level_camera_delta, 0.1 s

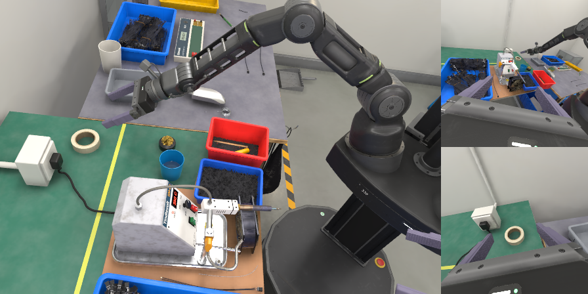R -227 721 734, -85 53 -6, -8 0 100, 110. L 424 535 233, -80 39 46, 50 -2 87, 110. Camera 1618, 11 75 65, 99 -15 0

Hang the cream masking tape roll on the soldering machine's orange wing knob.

R475533486500500500500 L500500500500500500500
